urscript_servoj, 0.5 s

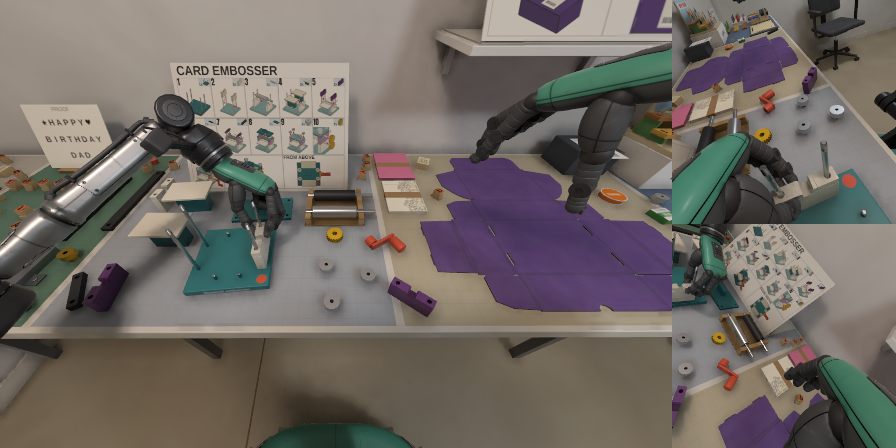R joints 106 82 -57 129 -81 81 -158, 430 -228 229, 0 0 -100, 87 49 0, 96, tips 15 -12 123, 21 106 124, 4 106 125, -13 107 122, -28 104 102. L joints 74 43 -48 89 105 -95 -34, 493 145 62, -36 -1 -93, -11 99 3, 11, tips 16 -33 124, 25 -58 126, 7 -59 125, -10 -43 56, -22 -42 51. Torso joints 148. Base. Head 0 32. Camera 199 0 385, 69 0 -72, 0 -100 0
servoj([1.8526, 1.4264, -1.0009, 2.2548, -1.4144, 1.4189, -2.7659]) # right
rq_move(0) # right
set_thumb([0.015, -0.012, 0.123]) # right
set_index([0.021, 0.106, 0.124]) # right
set_middle([0.004, 0.106, 0.125]) # right
set_ring([-0.013, 0.107, 0.122]) # right
set_little([-0.028, 0.104, 0.102]) # right
servoj([1.2833, 0.7542, -0.8332, 1.5524, 1.8400, -1.6601, -0.5998]) # left
rq_move(226) # left
set_thumb([0.016, -0.033, 0.124]) # left
set_index([0.025, -0.058, 0.126]) # left
set_middle([0.007, -0.059, 0.125]) # left
set_ring([-0.010, -0.043, 0.056]) # left
set_little([-0.022, -0.042, 0.051]) # left
set_torso([0.148])
set_base([0.000, 0.000, 0.0000])
set_head([-0.0014, 0.5528])

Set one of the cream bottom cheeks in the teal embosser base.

servoj([1.2828, 0.7545, -0.8339, 1.5532, 1.8388, -1.6600, -0.5989]) # left
rq_move(202) # left
set_thumb([0.016, -0.027, 0.124]) # left
set_index([0.025, -0.065, 0.126]) # left
set_middle([0.007, -0.065, 0.125]) # left
set_ring([-0.010, -0.043, 0.058]) # left
set_little([-0.022, -0.041, 0.052]) # left
set_base([0.000, 0.000, 0.0002])
set_head([0.0007, 0.5529])
